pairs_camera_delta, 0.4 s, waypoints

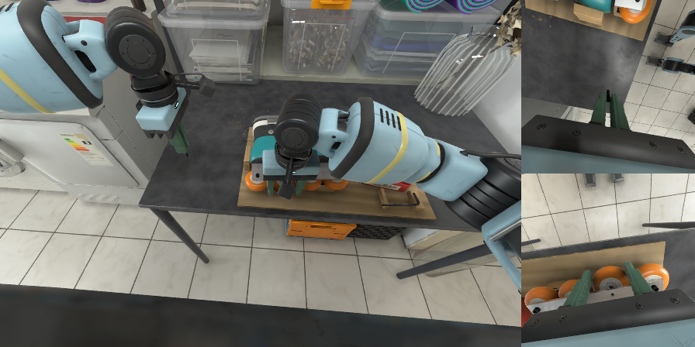R 59 39 501, -1 58 82, -100 1 -2, 58. L -176 -64 457, 0 59 81, -7 81 -59, 9. Base. Camera 1207, 0 -58 -81

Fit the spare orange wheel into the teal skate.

R: position x=+0 y=+0 z=+0 grip=+15 | L: position x=+0 y=+0 z=+0 grip=-9 | base forward=+0 left=+0 turn_left=+0.0
